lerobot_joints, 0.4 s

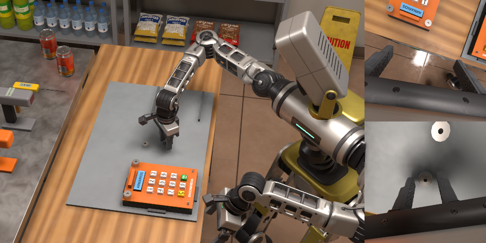R joints 34 90 -47 115 -95 79 35, 333 -416 35, 0 0 -100, -16 -99 0, 40. L joints 108 30 -94 88 -83 72 -160, 540 64 234, 33 -27 -90, -64 -77 0, 110. Torso joints 414. Base. Camera 1146 654 1472, -45 -55 -70, -79 61 3
{"right_j1.pos": 34.2, "right_j2.pos": 89.8, "right_j3.pos": -46.8, "right_j4.pos": 114.9, "right_j5.pos": -95.4, "right_j6.pos": 78.9, "right_j7.pos": 34.8, "right_grip.pos": 36, "left_j1.pos": 108.0, "left_j2.pos": 30.3, "left_j3.pos": -93.8, "left_j4.pos": 88.5, "left_j5.pos": -83.1, "left_j6.pos": 71.6, "left_j7.pos": -160.1, "left_grip.pos": 100, "t1.pos": 413.8, "forward.pos": 0.0, "left.pos": 0.0, "turn_left.pos": 0.0}

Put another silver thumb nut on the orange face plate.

{"right_j1.pos": 33.7, "right_j2.pos": 89.6, "right_j3.pos": -47.2, "right_j4.pos": 114.8, "right_j5.pos": -96.0, "right_j6.pos": 78.1, "right_j7.pos": 34.9, "right_grip.pos": 0, "left_j1.pos": 108.0, "left_j2.pos": 30.3, "left_j3.pos": -93.8, "left_j4.pos": 88.5, "left_j5.pos": -83.1, "left_j6.pos": 71.6, "left_j7.pos": -160.1, "left_grip.pos": 100, "t1.pos": 413.8, "forward.pos": -0.3, "left.pos": 0.0, "turn_left.pos": 0.0}
